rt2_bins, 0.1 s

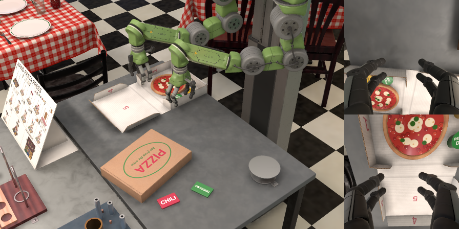R 472 -308 96, 0 0 -100, -1 100 0, 75, tips 18 -45 147, 18 45 147, -18 45 147, -18 -45 147. L 421 -52 93, 0 -1 -100, 100 7 -1, 71, tips 19 43 146, 18 -43 146, -18 -43 146, -18 43 146. Base. Camera 1311 1177 1241, -44 -64 -63, -81 58 -3

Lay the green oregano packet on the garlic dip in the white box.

0 128 128 128 128 128 128 104 128 128 128 128 128 128 128 128 128 128 128 128 138 148 127 128 128 132 111 128 128 128 128 128 128 128 128 128 128 128 128 128 128 128
